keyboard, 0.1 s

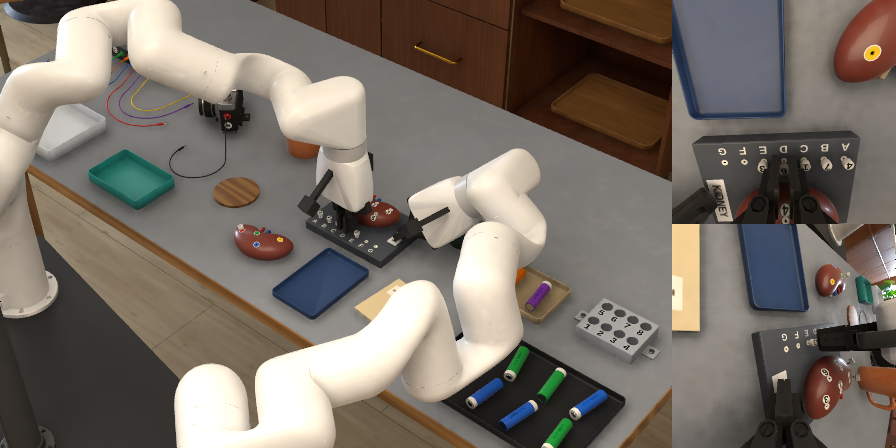R 84 1289 1520, -68 69 25, -44 -66 60, 0. L -23 1279 1553, 0 100 0, -73 0 69, 8. Camera 1332, -2 64 77, 100 3 0

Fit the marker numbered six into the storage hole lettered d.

L> f2 x8
